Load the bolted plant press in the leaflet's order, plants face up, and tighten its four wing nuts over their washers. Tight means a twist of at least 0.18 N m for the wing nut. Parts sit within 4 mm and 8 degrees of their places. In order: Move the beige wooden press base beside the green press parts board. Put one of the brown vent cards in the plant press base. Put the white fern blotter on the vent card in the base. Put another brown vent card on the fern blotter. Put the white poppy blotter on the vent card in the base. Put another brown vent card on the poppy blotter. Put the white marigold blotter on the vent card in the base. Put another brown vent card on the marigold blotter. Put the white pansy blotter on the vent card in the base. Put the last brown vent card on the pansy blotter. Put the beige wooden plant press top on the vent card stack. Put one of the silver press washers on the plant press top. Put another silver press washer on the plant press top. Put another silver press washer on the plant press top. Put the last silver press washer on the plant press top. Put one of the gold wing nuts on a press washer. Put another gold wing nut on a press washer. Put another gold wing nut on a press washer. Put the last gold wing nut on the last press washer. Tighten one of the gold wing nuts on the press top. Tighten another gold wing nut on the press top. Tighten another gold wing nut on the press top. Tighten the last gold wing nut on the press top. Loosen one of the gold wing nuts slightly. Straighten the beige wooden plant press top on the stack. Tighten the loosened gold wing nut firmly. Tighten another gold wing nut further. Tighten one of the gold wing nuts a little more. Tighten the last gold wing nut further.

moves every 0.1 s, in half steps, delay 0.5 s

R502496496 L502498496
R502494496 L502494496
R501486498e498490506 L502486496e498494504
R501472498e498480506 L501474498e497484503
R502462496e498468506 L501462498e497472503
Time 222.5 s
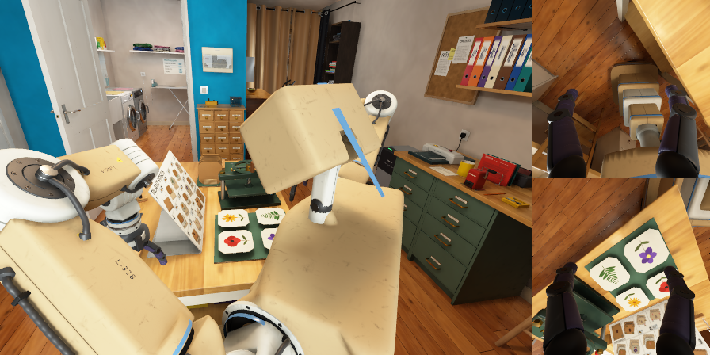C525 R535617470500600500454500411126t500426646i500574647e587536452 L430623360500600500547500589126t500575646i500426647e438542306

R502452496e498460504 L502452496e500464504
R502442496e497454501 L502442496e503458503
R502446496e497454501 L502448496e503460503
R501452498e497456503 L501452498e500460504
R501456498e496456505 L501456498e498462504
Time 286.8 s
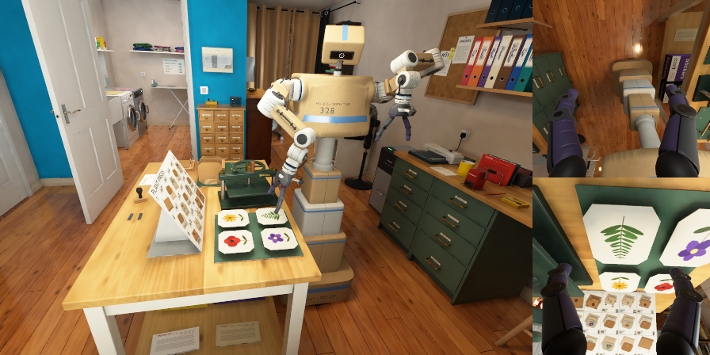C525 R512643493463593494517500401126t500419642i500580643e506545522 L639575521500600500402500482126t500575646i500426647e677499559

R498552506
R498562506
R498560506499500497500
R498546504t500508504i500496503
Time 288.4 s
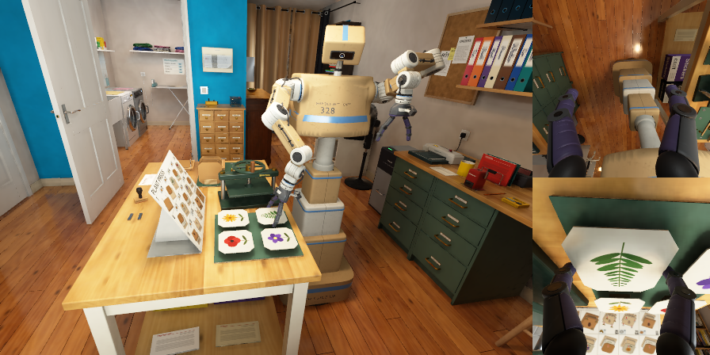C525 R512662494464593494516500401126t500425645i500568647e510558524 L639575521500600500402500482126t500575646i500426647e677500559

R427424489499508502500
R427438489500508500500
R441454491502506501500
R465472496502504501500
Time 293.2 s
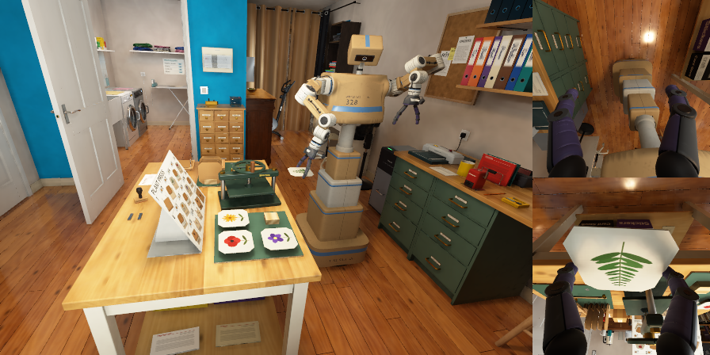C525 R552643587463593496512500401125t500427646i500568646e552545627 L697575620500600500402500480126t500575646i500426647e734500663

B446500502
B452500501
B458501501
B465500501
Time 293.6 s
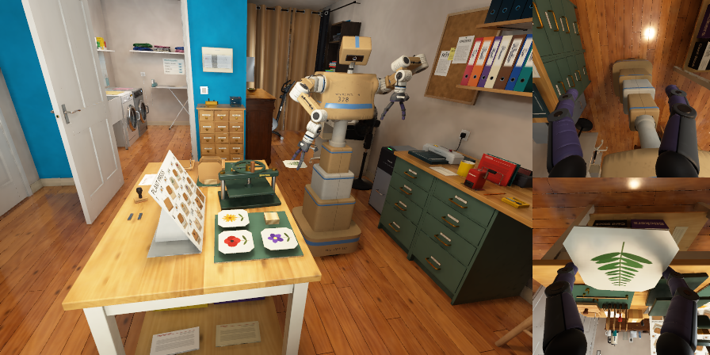C525 R547643611463593496512500401125t500427646i500568646e548545647 L693575646500600500402500480126t500575646i500426647e730500684

B473500501
B481500501
B489500500
hold
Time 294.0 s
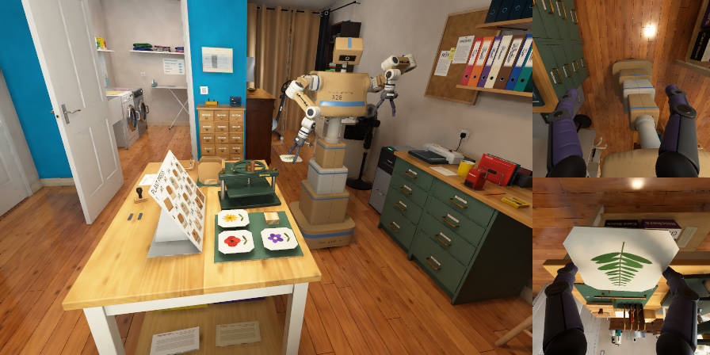C525 R543643635463593495513500401125t500427646i500568646e543545673 L688575671500600500402500479126t500575646i500426647e725500711

B499497500
B498492501
B497487501
B496482501
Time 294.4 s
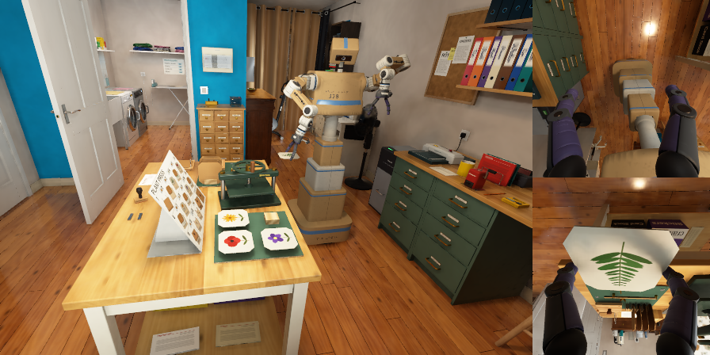C525 R541643645463593495513500401125t500427646i500568646e542545680 L687575681500600500402500479126t500575646i500426647e723500719

B495478500
B493472500
B492468501
B491464501
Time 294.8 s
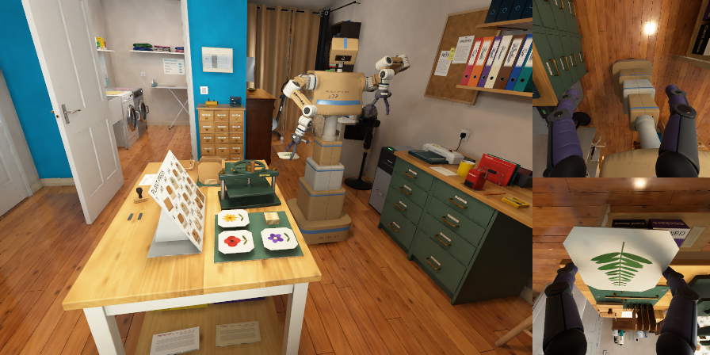C525 R540643645463593495513500401125t500427646i500568646e538545682 L685576681500600500402500479126t500575646i500426647e720500721

B490459501
B489456501
B488452502
B487449502
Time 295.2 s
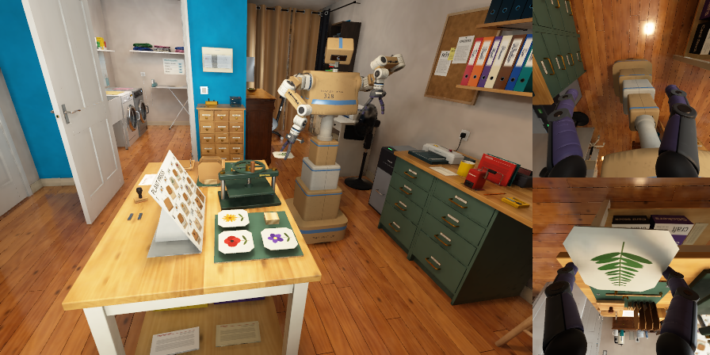C525 R530643646463593495513500401125t500427646i500568646e527545682 L675575682500600500402500479126t500575646i500426647e709500721

B486445502
B485443501
B485441501
B484438502
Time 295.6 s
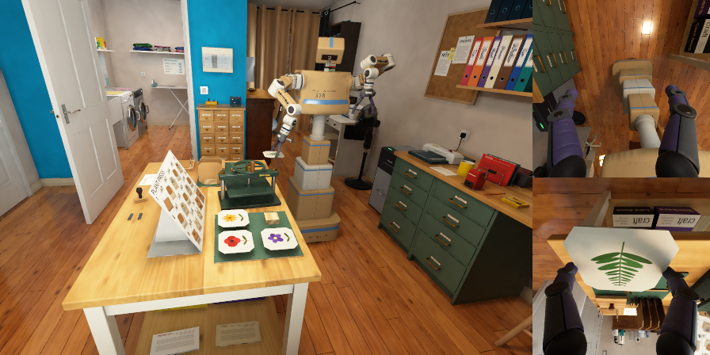C525 R512643646463593495514500401125t500427646i500568646e509545682 L657575683500600500402500478126t500575646i500426647e691499722

B484436502
B483434502
B483433502
B483434502
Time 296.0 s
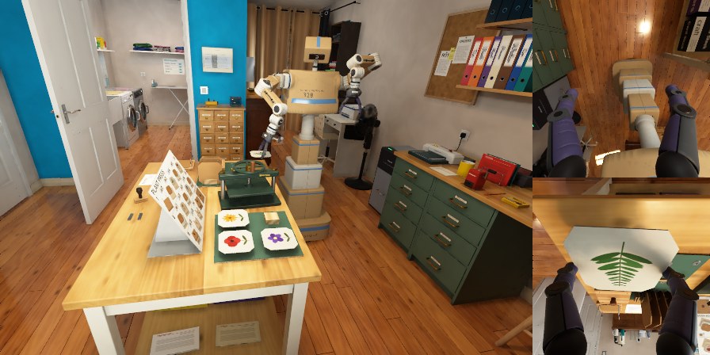C525 R490643646463593495514500401125t500427646i500568646e486545682 L635575684500600500402500478126t500575646i500426647e668500723

B483434502
B483434502
B484434502
B484436501
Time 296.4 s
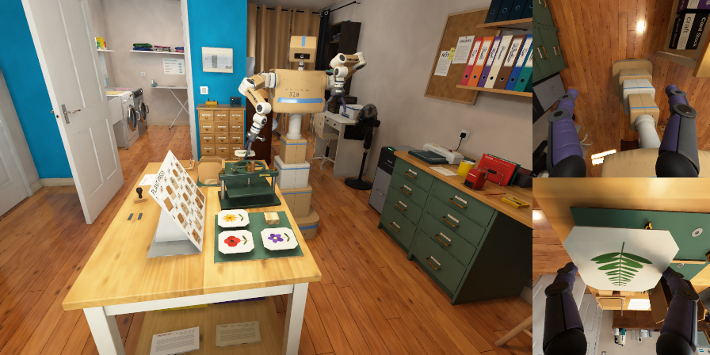C525 R467643646463593495515500401125t500427646i500568646e466545683 L612575684500600500403500477126t500575646i500426647e648500724

B484436501
B484438502
B485442502
B485442502
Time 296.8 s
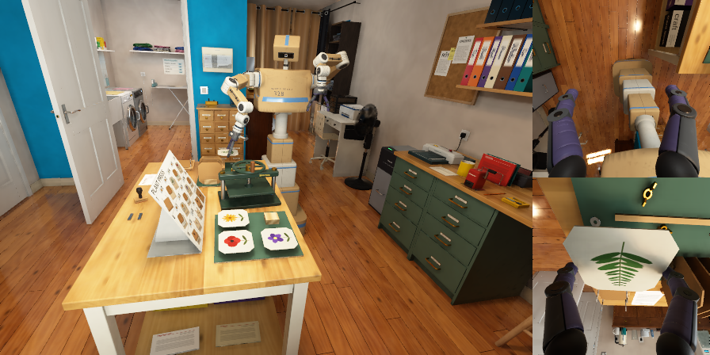C525 R440643646463593494515500401125t500427646i500568646e439545683 L584575685500600500403500477126t500575646i500426647e620500725

B486445501
B487449501
B488452501
B489455502
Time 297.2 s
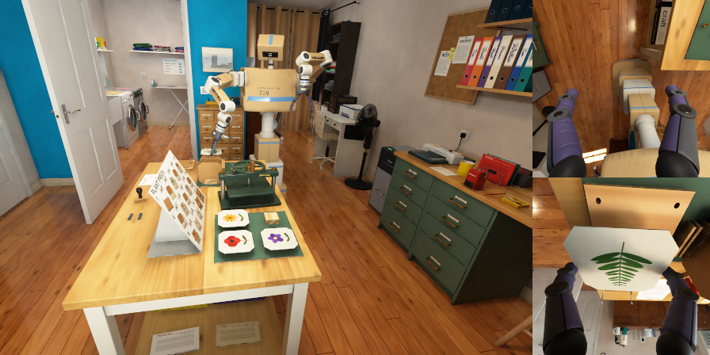C525 R410643646463593494516500401125t500427646i500568646e407545682 L554575686500600500403500476126t500575646i500426647e588500726

B490461501
B491464501
B492469501
B493473501
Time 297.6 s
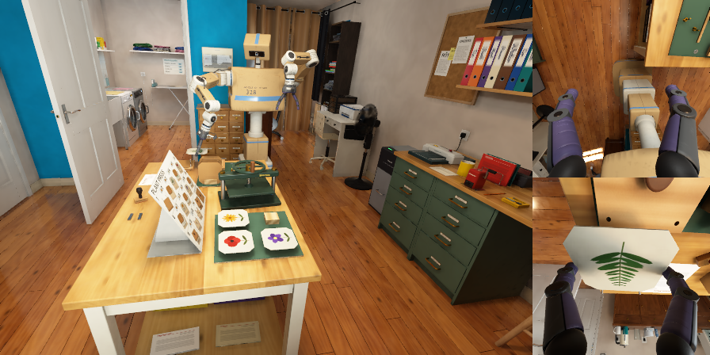C525 R391643646463593494516500401125t500427646i500568646e390545682 L535575686500600500403500476126t500575646i500426647e571500726

B495478501
B496483500
B497488500
B498493500
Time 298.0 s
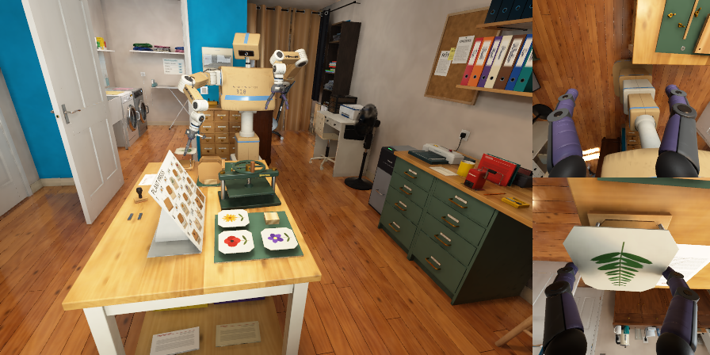C525 R374643646463593494516500401125t500427646i500568646e373545682 L518575686500600500403500476126t500575646i500426647e554500727

hold
hold
hold
hold
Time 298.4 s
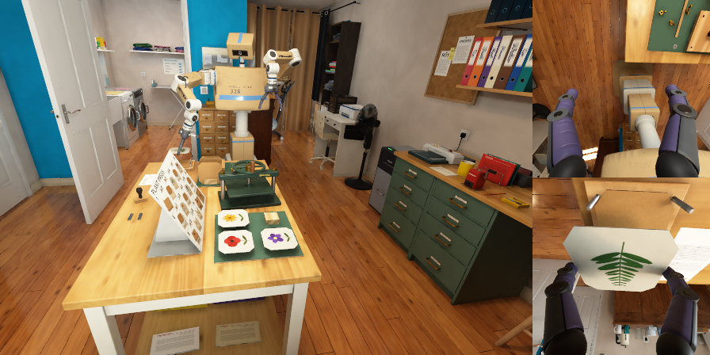C525 R364643646463593494517500401125t500427646i500568646e363545682 L508575687500600500403500475126t500575646i500426647e544500727

hold
R510502497
R521506491
R531512487
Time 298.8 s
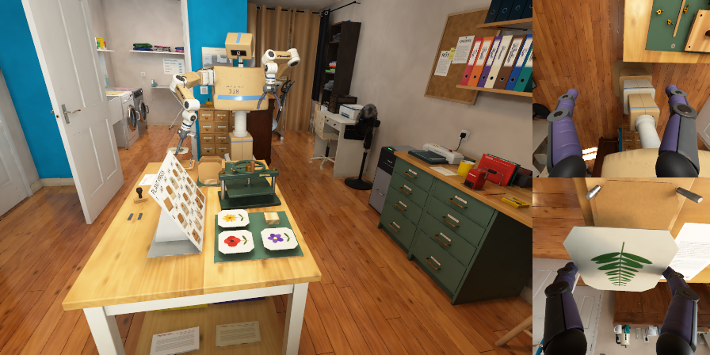C525 R363643646463593494517500401125t500427646i500568646e361545682 L506575687500600500403500475126t500575646i500426647e542500727

R534514486
R525508491
R512502496
hold
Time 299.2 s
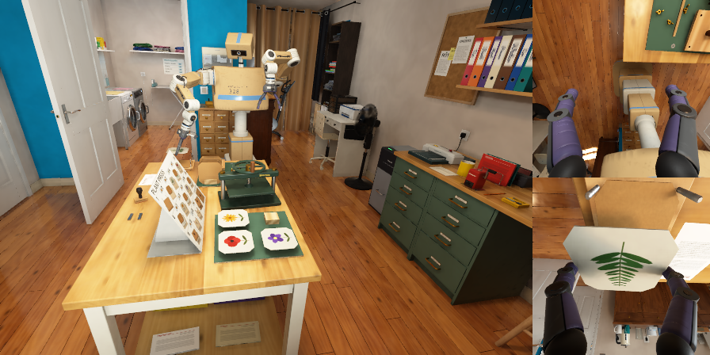C525 R363643645463593494517500401125t500427646i500568646e362545682 L506575687500600500403500475126t500575646i500426647e542500727

hold
hold
hold
hold
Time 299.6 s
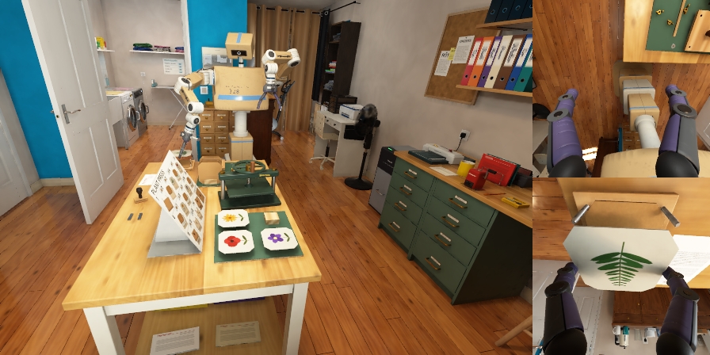C525 R369646642463593494517501401125t500427646i500568646e369548680 L506575686500600500403500475126t500575646i500426647e542500727

R504500502500498500500
R504504500503498499500
R502512501
R502518501502500501500
R501530503502500501500
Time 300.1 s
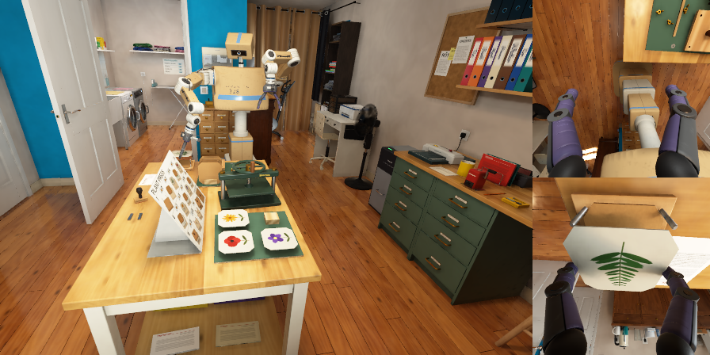C525 R369647642463593494517500401125t500427646i500568646e370549680 L506575687500600500403500475126t500575646i500426647e542499727

R503540503
R500546504
R501548503t500510503i500487503
R501536503t500503501i500496501
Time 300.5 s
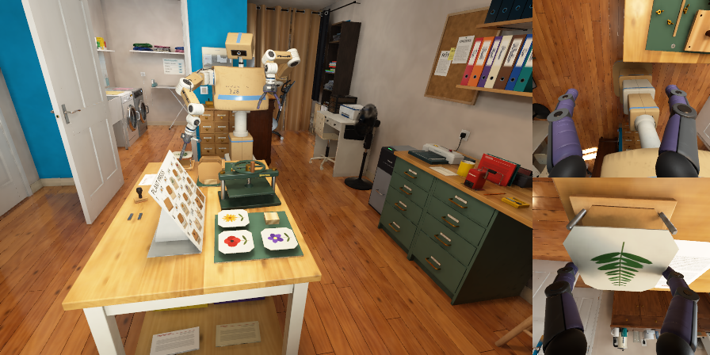C525 R369649641463593495517502402125t500427646i500568646e371550680 L506575687500600500403500475126t500575646i500426647e542499727

R501520503t500499500i500501500
Rt500497499i500503500
R500498504t500495498i500504501
R500494504t500490494i500512496
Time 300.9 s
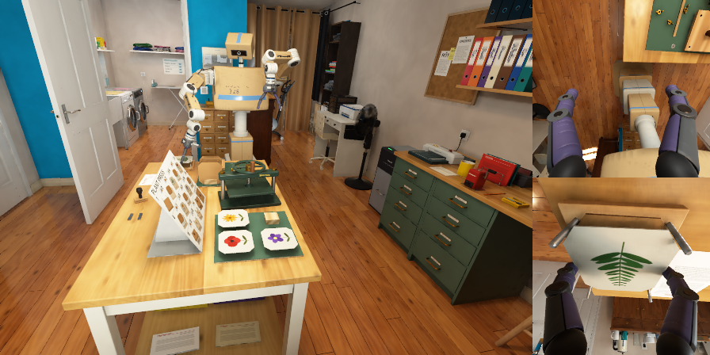C525 R369658641463593496517503402125t500427646i500568646e376557680 L506575687500600500403500475126t500575646i500426647e542499727

R500488504t500494496i500512495
R501470503t500499499i500508496
R504452500497504497500i500501499
R516442483489514485500
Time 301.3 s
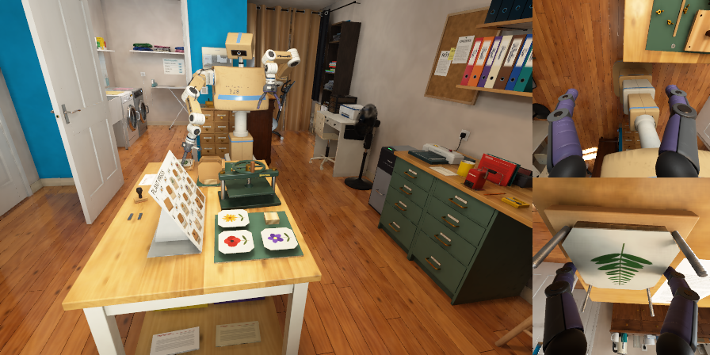C525 R369662641463593496518502402126t500424646i500571646e379561682 L506575687500600500403500475126t500575646i500426647e542499727

R529438466480526475500i500498501
R542446461474538463500
R551458465470544457500
R558466470467548454500
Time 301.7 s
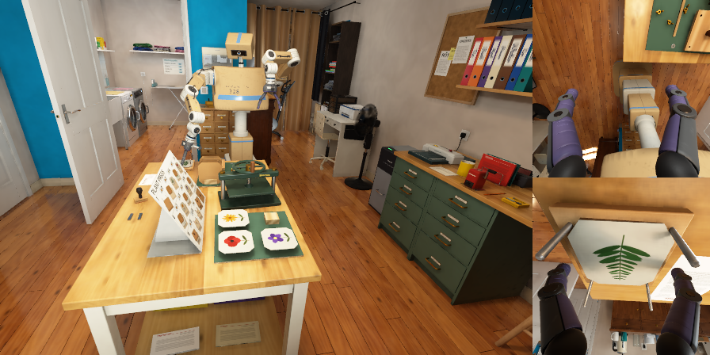C525 R370659641463593495518502402126t500418642i500583642e378560681 L506575687500600500403500475126t500575646i500426647e542500727

R562474476466548451500
R562480480466548451500
R565484483464548451500
R568488487464548451500
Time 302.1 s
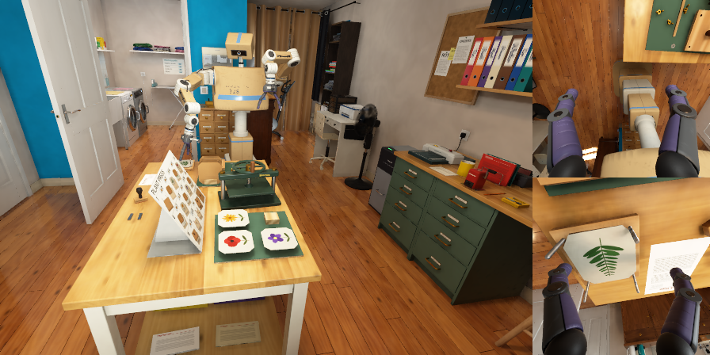C525 R376648634480597487496486401126t500419642i500581643e368551681 L506575687500600500403500475126t500575646i500426647e542499727

R569492489464550451500e467560538
R571496490464550451500e481582542
R569498489463548453500e497592544
R572502488463548453500e516600545
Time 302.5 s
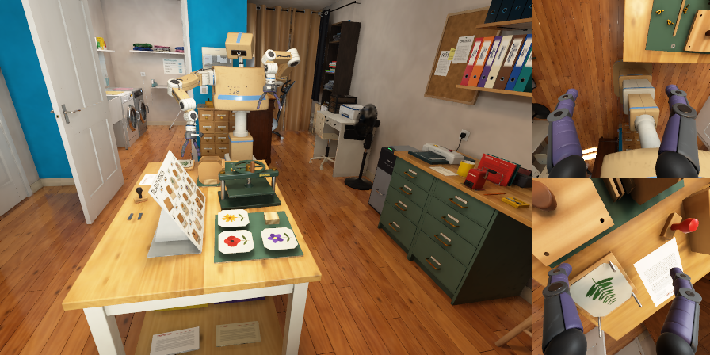C525 R391643627507593463452471417126t500419642i500581643e351553687 L506575687500600500403500475126t500575646i500426647e542500727

R573506486465548453500e538604544
R564512487469542459500e560600538
R553512487472534467500e571586531
R541512489478526476500e569568526
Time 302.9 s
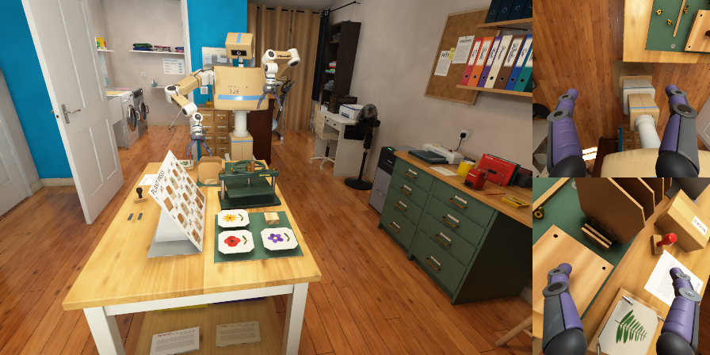C525 R404642624518579441422475442126t500419642i500581643e347562693 L506575687500600500403500475126t500575646i500426647e542500727

R530510491483518484500e561550521
R517508496490510492500e541532515
Re524518510
hold
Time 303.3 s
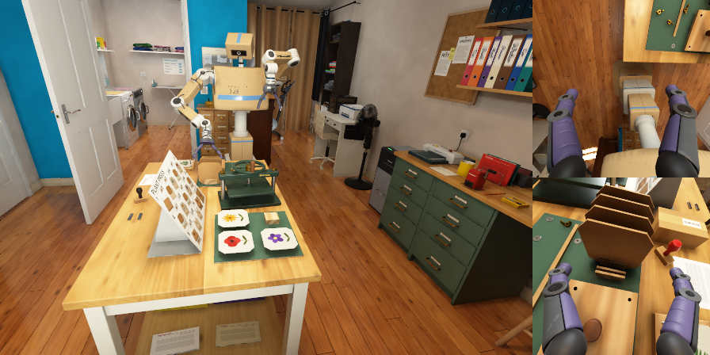C525 R417643619517559421404492473126t500419642i500581643e353581701 L506575687500600500403500475126t500575646i500426647e542500727

hold
R501498503
hold
hold
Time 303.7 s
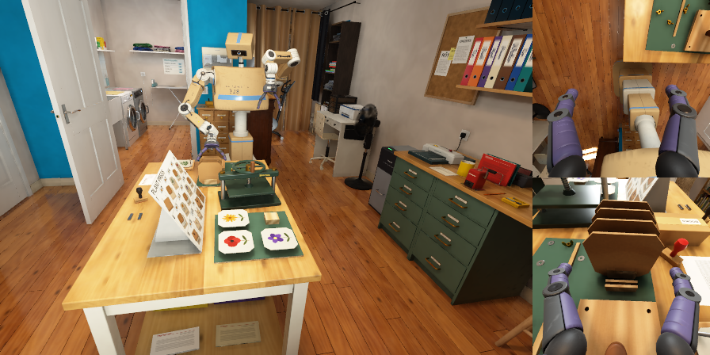C525 R422645617513550415401501485126t500419642i500581643e364592706 L506575687500600500403500476126t500575646i500426647e542500727

hold
R502506490
R504514476
R504522463
R505524461497500501500e552510493
R502522468e549508496
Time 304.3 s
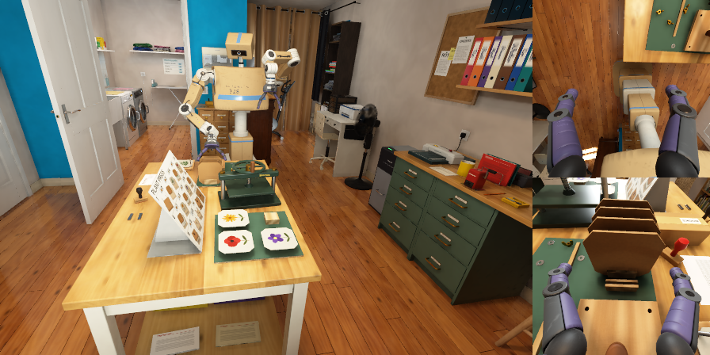C525 R422645617513550414401500485126t500419642i500581643e364593706 L506575687500600500403500475126t500575646i500426647e542500727

R504516480500500500500t500506503i500494503
R502504490t500512504i500488504
R501500498i500488503
Rt500507501
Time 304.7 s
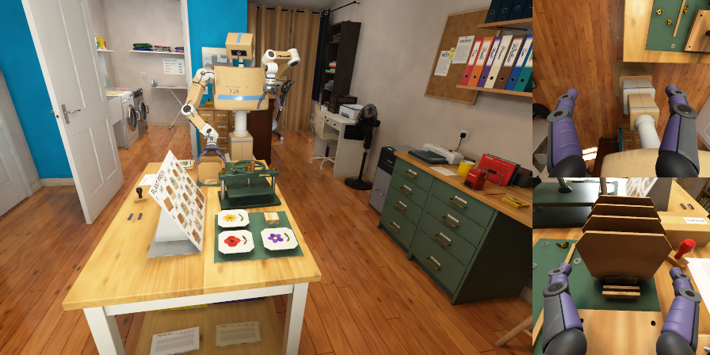C525 R422649611513550414401500485126t500419642i500581643e369593705 L506575687500600500403500475126t500575646i500426647e542500727

Rt500496499i500495502
Rt500499500i500488504
Rt500505502i500481505
Rt500510504i500484504
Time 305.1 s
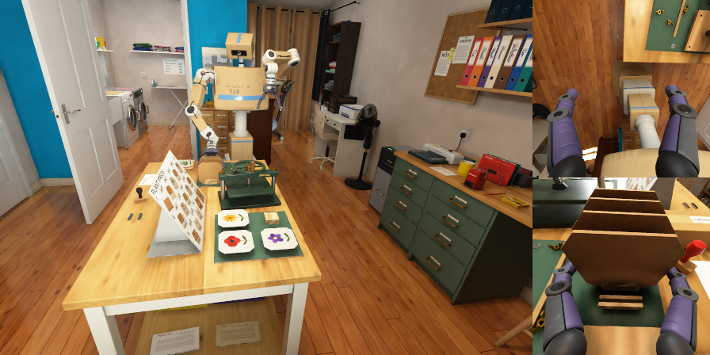C525 R423652606513549414401500485126t500428646i500572646e376594704 L506575687500600500403500475126t500575646i500426647e542499727

Rt500516506i500482502
hold
Rt500514505
Rt500513504i500481503
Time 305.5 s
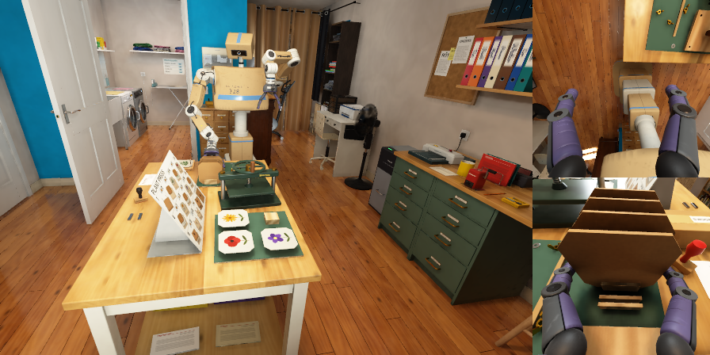C525 R423652607513549414401500485126t500425645i500568647e376594704 L506575687500600500403500475126t500575646i500426647e542500727

R499496502
R499492502
R499484502
R498464504
